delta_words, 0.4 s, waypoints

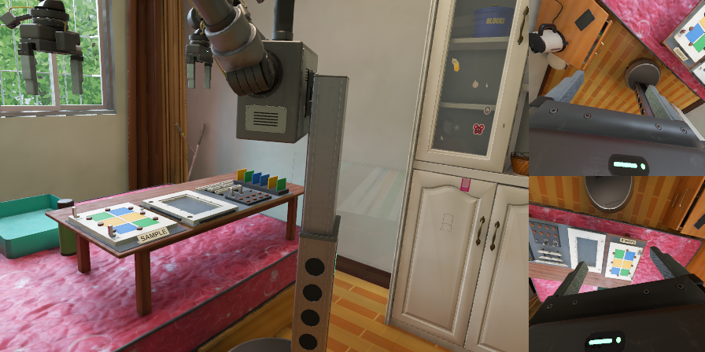R -213 3 1242, 0 100 0, -25 0 -97, 110. L -440 25 795, 0 100 0, 25 0 97, 110. Base. Camera 1337, 1 24 97, 100 -5 0

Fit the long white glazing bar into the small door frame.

R near 2 tipaway 0 L right 2 near 3 tipaway 0 B500500480
